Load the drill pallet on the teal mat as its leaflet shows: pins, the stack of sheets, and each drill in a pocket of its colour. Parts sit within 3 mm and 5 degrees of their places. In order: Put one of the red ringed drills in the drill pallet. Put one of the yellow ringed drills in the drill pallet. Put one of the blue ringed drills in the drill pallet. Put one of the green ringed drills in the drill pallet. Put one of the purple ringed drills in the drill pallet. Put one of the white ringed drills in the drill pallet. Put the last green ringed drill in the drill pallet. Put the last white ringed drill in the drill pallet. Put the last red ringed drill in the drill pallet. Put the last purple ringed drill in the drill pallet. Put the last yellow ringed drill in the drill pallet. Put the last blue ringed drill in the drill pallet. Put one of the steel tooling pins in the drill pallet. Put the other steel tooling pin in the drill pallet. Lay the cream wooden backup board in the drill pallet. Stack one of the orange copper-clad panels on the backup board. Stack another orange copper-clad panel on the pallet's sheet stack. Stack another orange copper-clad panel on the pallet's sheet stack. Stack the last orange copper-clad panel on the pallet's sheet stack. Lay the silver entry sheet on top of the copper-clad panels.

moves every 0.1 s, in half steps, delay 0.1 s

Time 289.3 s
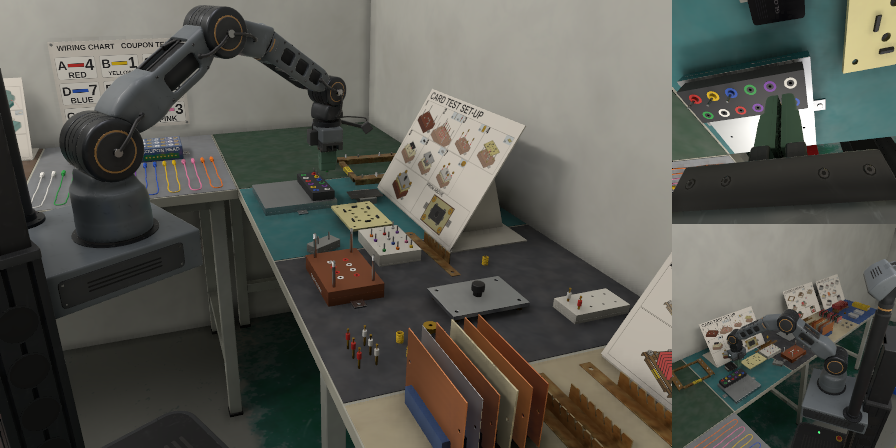C523 R496616609500600500531500405001e445528553

R487530536
R496524512
R499510504
hold
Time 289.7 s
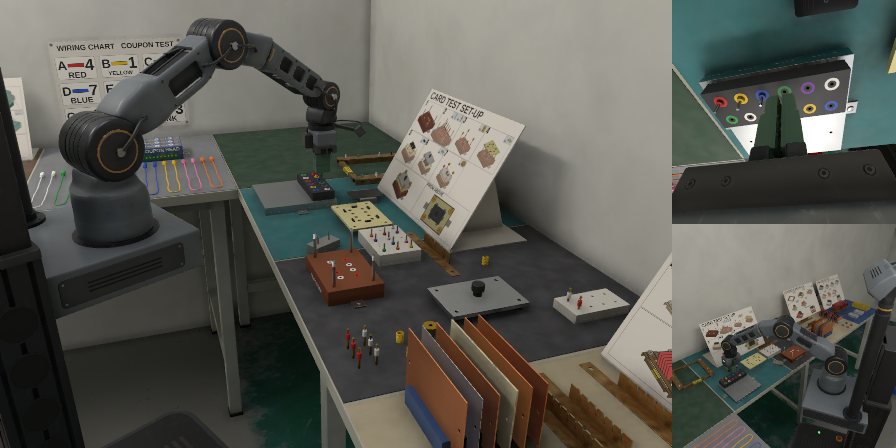C523 R494620614500600500531500405001e445532556

hold
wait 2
R501500497
R501502497
R502506499
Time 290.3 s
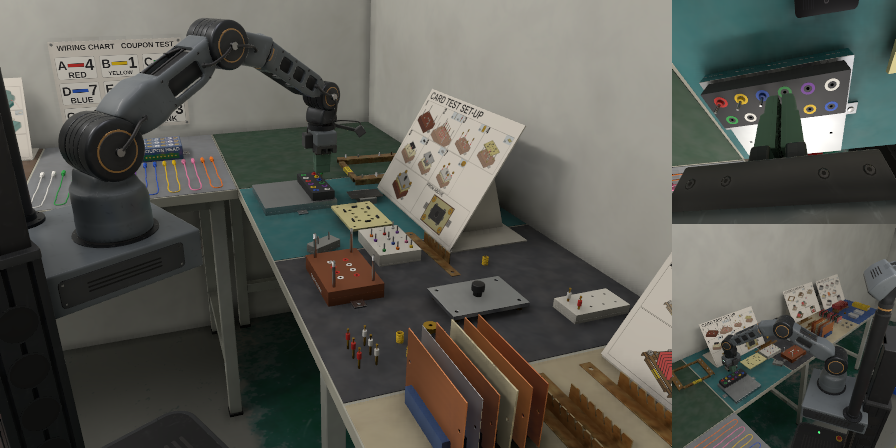C523 R495620613500600500532500405001e445532556

R502510499
R500512500
R499512498
R500512500
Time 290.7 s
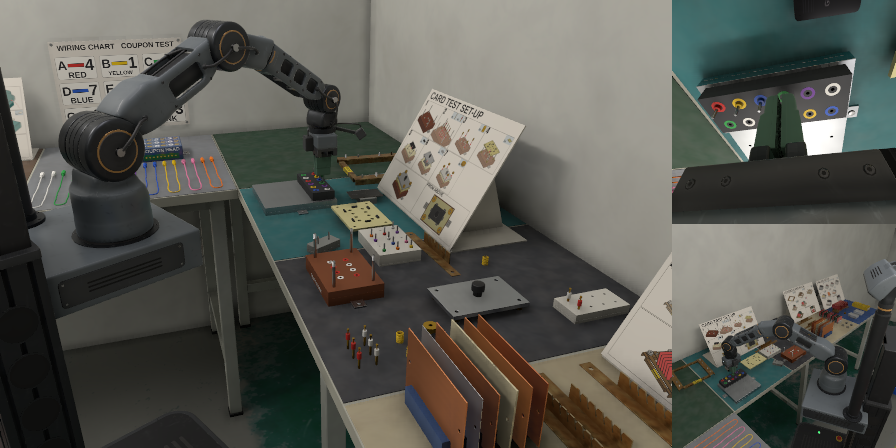C523 R495622613500600500532500405001e445533556

R500512500
R500512500
R500512500
R500512500
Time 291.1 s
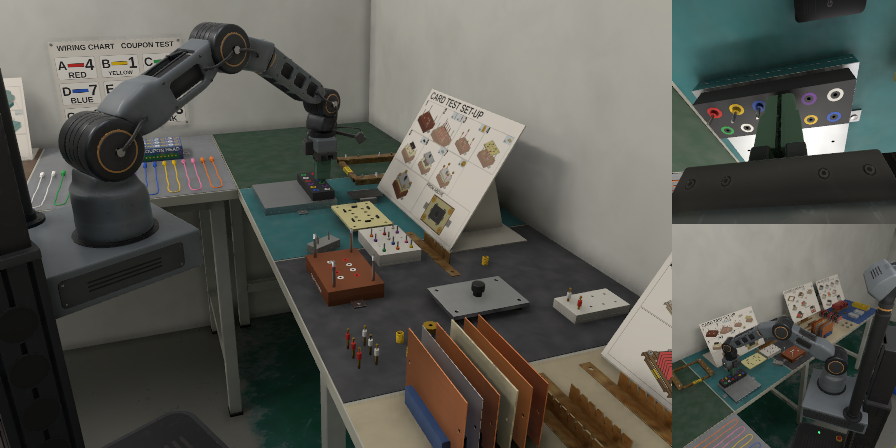C523 R494625613500600500532500405001e446535557

R500510500
R500506500
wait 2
R500502500500500500512
hold
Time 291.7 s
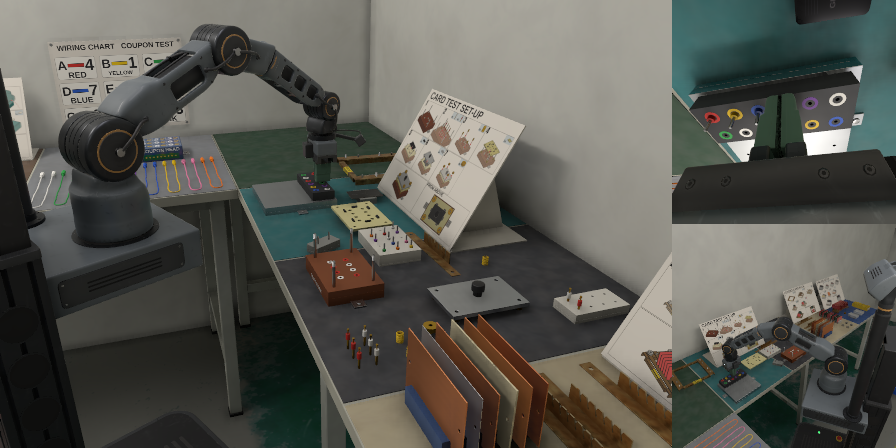C523 R494626613500600500532500405001e446535557

hold
hold
hold
hold
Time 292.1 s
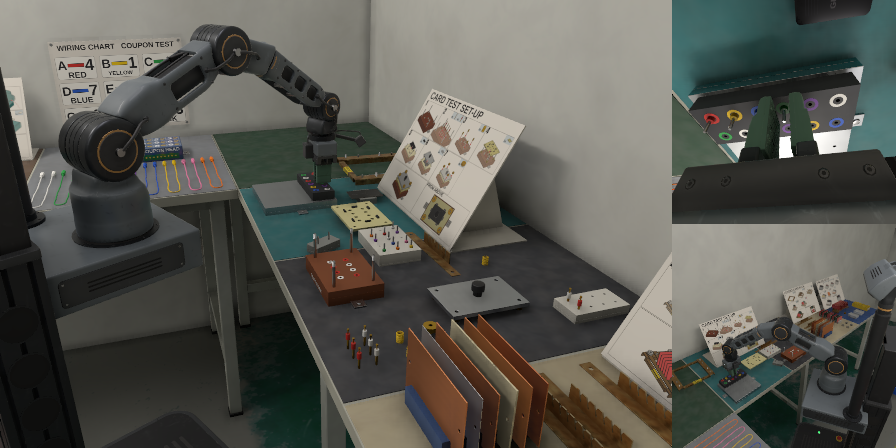C523 R494627613500600500532500405013e446535557

R502494499
R504474494
R513460481
R529470450
R548490423
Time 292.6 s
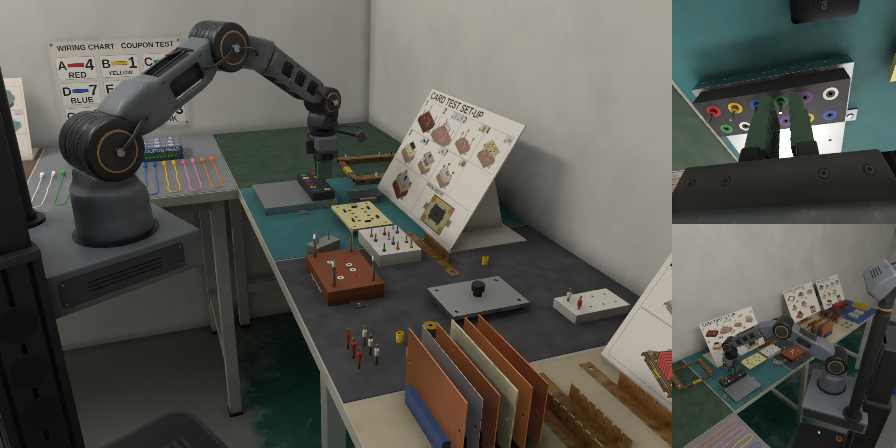C523 R496622612500600500532500405013e446533555

R557500407
R559500406
R557498407
R557500407
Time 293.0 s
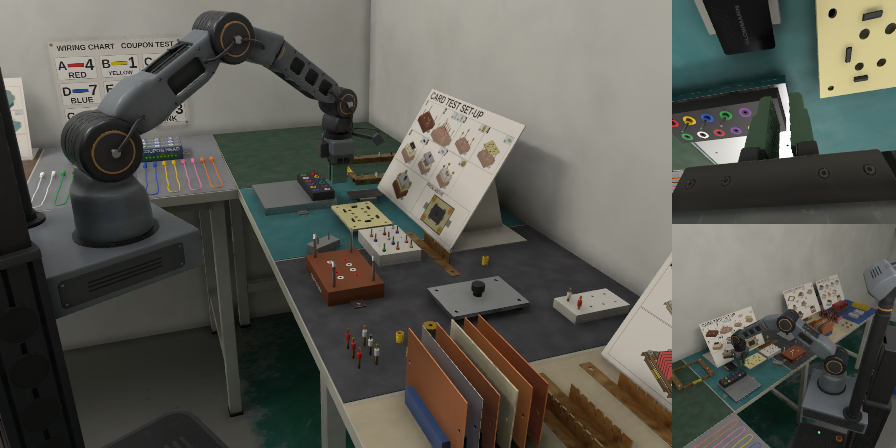C523 R506621594500600500532500405013e450528547

R557500407
R557500407
R557500407
R555500407
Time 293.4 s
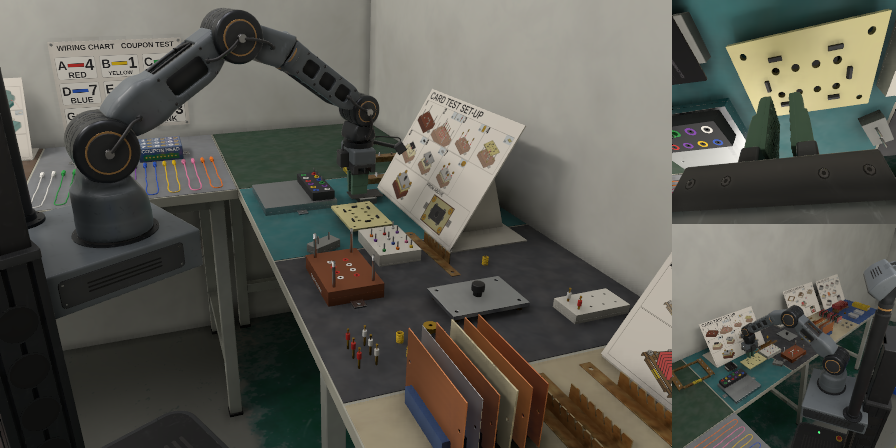C523 R519621572500600500532500405013e457527535

R557500407
R557500407
R554504410
R550508417
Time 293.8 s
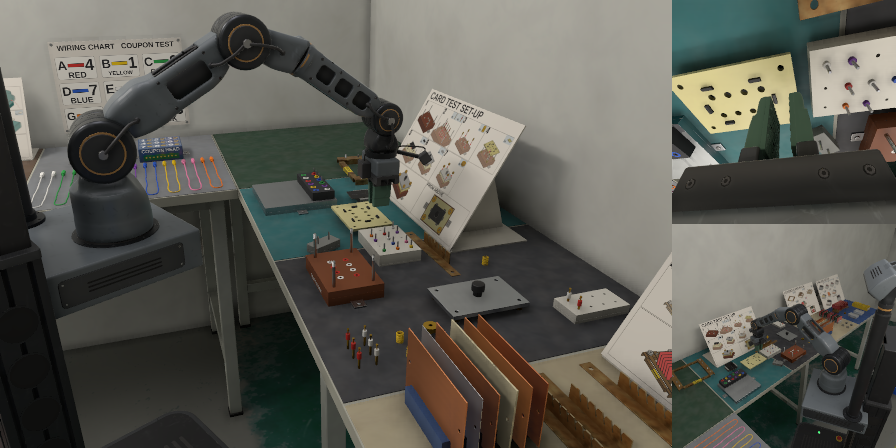C523 R531621553500600500532500405013e463529526

R535520442
R519526468499502498500
R507520489
R503506497
